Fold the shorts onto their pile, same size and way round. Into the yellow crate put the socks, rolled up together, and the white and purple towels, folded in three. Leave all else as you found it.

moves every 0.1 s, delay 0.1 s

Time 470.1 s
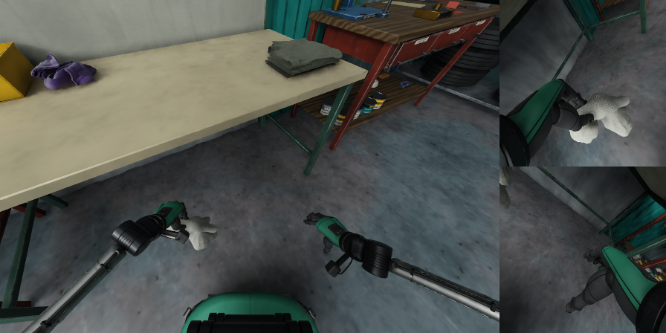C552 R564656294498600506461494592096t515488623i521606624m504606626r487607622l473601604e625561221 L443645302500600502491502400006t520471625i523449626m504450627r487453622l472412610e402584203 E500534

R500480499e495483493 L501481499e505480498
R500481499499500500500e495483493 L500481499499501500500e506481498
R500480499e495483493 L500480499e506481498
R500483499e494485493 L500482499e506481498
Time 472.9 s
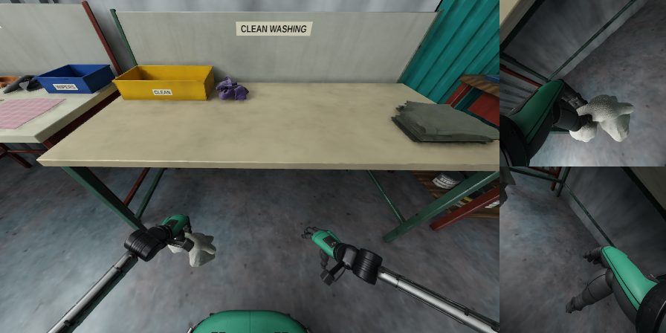C546 R564665303498600504461495592096t515488623i521606624m504606626r487607622l473601604e621571224 L444655311500600500490500401007t517471625i523449626m504449627r487453622l472412610e408591211 E500534

hold
hold
hold
hold
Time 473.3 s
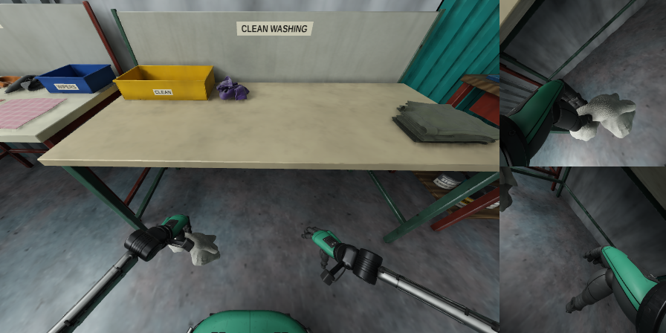C546 R564665303498600505461495592096t515488623i521606624m504606626r487607622l473601604e621571225 L443655311500600500490500401007t517471625i523449626m504449627r487453622l472412610e407591211 E500534

hold
hold
hold
hold
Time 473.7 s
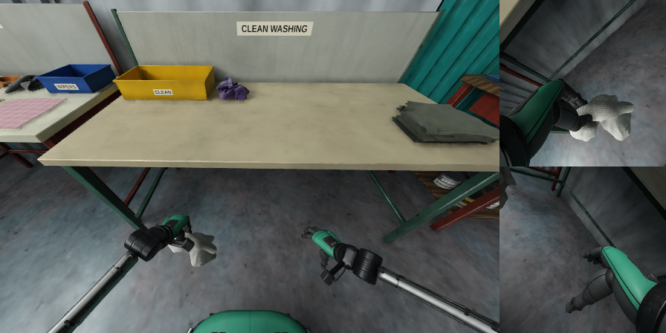C546 R564665303498600505461495592096t515488623i521606624m504606626r487607622l473601604e621571225 L443655311500600500490500401007t517471625i523449626m504449627r487453622l472412610e407591211 E500534

hold
hold
hold
hold
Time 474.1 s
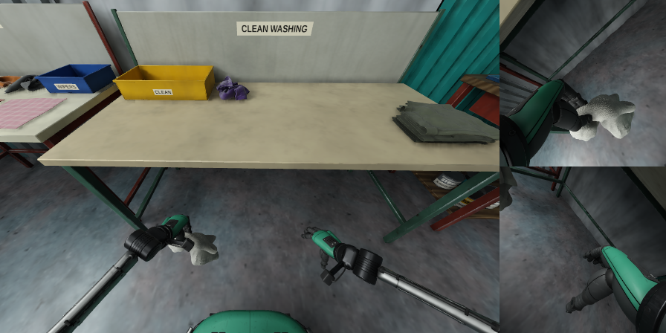C546 R564665303498600505461495592096t515488623i521606624m504606626r487607622l473601604e621571225 L444655311500600500490500401007t517471625i523449626m504449627r487453622l472412610e407591211 E500534

hold
hold
hold
hold
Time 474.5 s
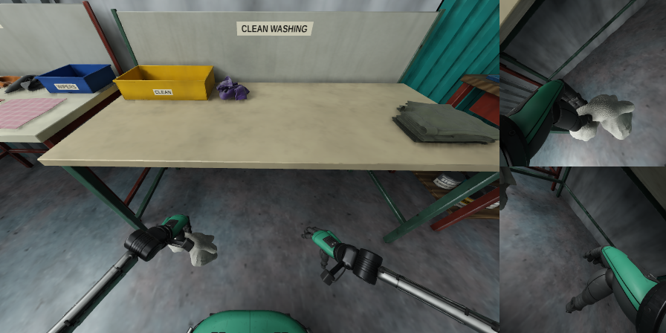C546 R564665303498600505461495592096t515488623i521606624m504606626r487607622l473601604e621571225 L444655311500600500490500401007t517471625i523449626m504449627r487453622l472412610e407591211 E500534

hold
hold
hold
hold
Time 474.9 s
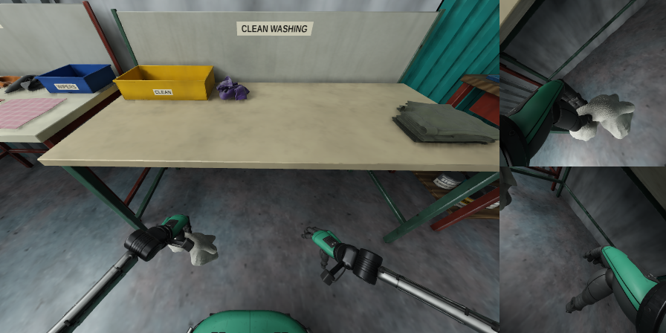C546 R564665303498600505461495592096t515488623i521606624m504606626r487607622l473601604e621571225 L444655311500600500490500401007t517471625i523449626m504449627r487453622l472412610e407591211 E500534

hold
hold
hold
hold
